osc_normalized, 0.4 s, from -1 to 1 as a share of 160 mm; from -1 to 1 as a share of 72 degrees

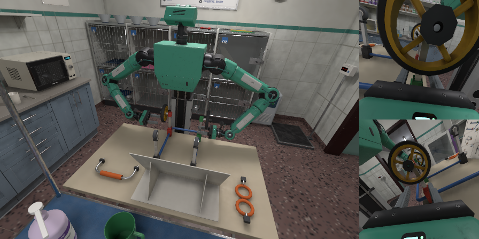R 235 -109 121, 0 100 3, 95 1 -33, 49. L 234 199 96, 2 -100 0, -100 -2 0, 49. Base. Camera 1204 249 761, -84 -17 -52, -23 97 5

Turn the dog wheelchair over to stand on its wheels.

[0.004, 0.143, -0.143, -0.012, -0.215, 0.008, 0.11, 0.000, 0.000, 0.000, 0.000, 0.000, 0.000, 0.12, 0.000, 0.000, 0.000]
